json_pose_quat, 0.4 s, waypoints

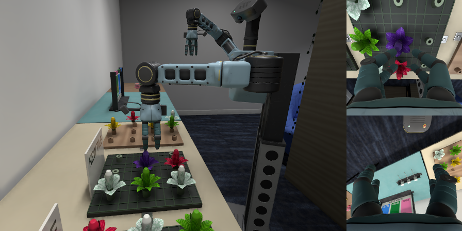R 382 -199 392, 0 0 -100, 0 100 0, 112, tips 19 -66 131, 19 66 131, -19 66 131, -19 -66 131. L 347 535 112, 0 0 -100, 42 -91 0, 29, tips 18 23 131, 19 -23 131, -19 -22 131, -19 22 131. Base. Camera 115 1070 388, 27 -91 -30, -96 -29 2
{"right": {"position": [0.382, -0.199, 0.392], "rotation": [0.001, 0.000, -1.000, 0.001], "gripper": 0.112, "thumb": [0.019, -0.066, 0.131], "index": [0.019, 0.066, 0.131], "middle": [-0.019, 0.066, 0.131], "ring": [-0.019, -0.066, 0.131]}, "left": {"position": [0.347, 0.535, 0.112], "rotation": [0.002, -0.976, -0.217, 0.000], "gripper": 0.029, "thumb": [0.018, 0.023, 0.131], "index": [0.019, -0.023, 0.131], "middle": [-0.019, -0.022, 0.131], "ring": [-0.019, 0.022, 0.131]}, "base": [0.000, 0.000, 0.000]}

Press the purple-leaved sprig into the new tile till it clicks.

{"right": {"position": [0.382, -0.200, 0.392]}, "left": {"position": [0.351, 0.530, 0.098], "rotation": [0.001, -0.976, -0.219, 0.002], "thumb": [0.019, 0.023, 0.131]}}
